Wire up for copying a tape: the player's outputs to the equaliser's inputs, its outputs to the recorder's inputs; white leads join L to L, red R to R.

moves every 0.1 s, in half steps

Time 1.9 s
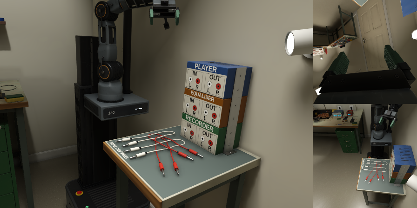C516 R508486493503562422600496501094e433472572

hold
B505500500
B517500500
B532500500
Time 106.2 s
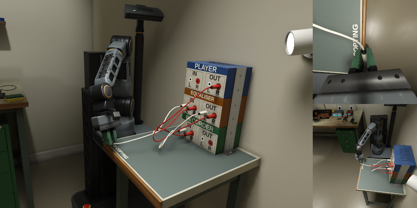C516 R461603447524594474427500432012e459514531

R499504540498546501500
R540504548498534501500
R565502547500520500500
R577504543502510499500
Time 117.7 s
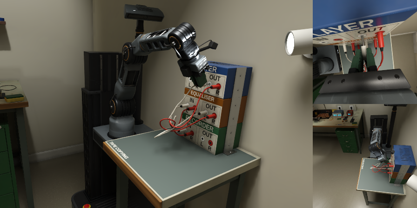C516 R545542457547582533557500418012e477520511

hold
hold
R500500500502500499500
hold
hold
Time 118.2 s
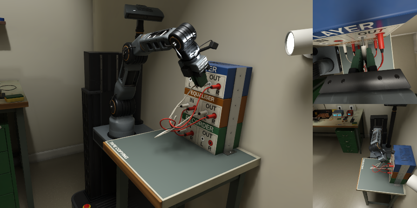C516 R545542458548581533557500418012e477520511

R509498505
R517498512
R520500515
R521500516
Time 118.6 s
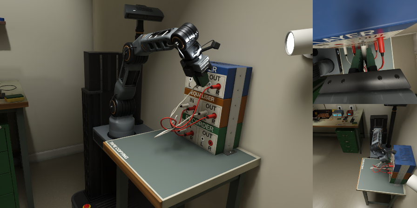C516 R547541459547582533556500417012e478520512

R521500513
R521500513
R521500513
R519500513
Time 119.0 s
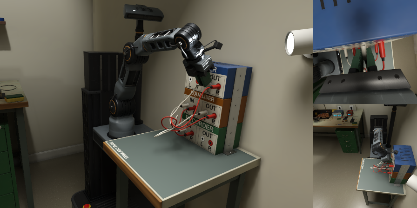C516 R550541461547582533556501417012e479520512

R515500508
hold
R515500508
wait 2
R508500506500500497500
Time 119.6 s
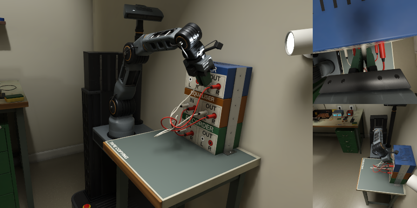C516 R550541461547582532556501417012e479520512

R503500503500500500500
R500500500
R499500498
hold
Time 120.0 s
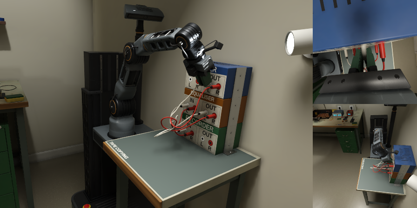C516 R550541461547582533556501417012e479520512

R499500498
hold
hold
R499500498500500500511
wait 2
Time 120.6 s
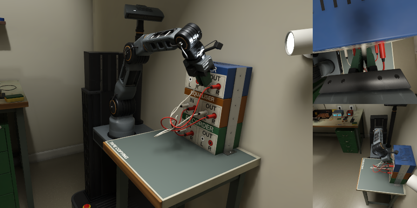C516 R550542461547582533556501417017e479520512

hold
R501500502
hold
R495494497
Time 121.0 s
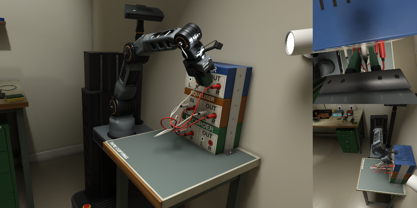C516 R550541461547582533556501417023e479520512

R484482490
R464474488498504501500
R438474491498512501500
R416482505498522501500
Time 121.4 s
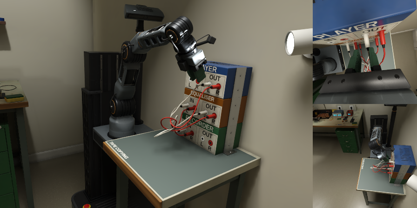C516 R540536459548583529551500414023e476519513

R403504521498530501500
R398518533500534503500
R395520540500536503500
R395520543498536504500
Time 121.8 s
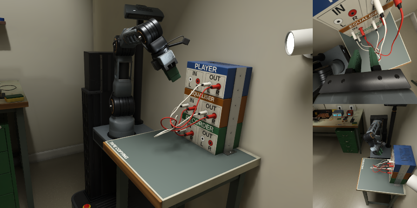C516 R518540466553583515527500404023e462513533

R394522544499536506500
R395532540499538506500
R403548531498538504500
R417558522500534503500
